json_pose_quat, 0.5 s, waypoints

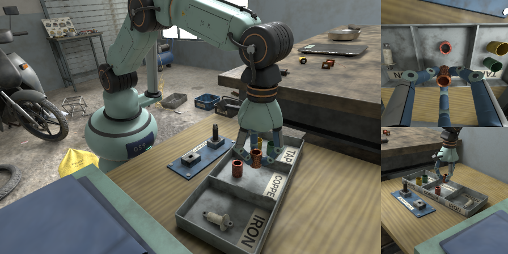R 602 -28 81, -1 0 -100, 36 93 0, 21, tips 0 -19 146, 15 9 146, -17 9 147. Base. Camera 805 -426 407, -64 61 -48, 72 69 -8
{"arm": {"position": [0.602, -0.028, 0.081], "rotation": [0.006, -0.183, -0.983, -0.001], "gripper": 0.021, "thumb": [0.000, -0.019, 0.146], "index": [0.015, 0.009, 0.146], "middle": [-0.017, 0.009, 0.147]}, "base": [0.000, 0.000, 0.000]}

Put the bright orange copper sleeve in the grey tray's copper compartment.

{"arm": {"position": [0.602, -0.026, 0.046], "rotation": [0.005, -0.183, -0.983, -0.001], "gripper": 0.007, "thumb": [0.000, -0.007, 0.140], "index": [0.003, -0.001, 0.138], "middle": [-0.004, 0.002, 0.140]}}
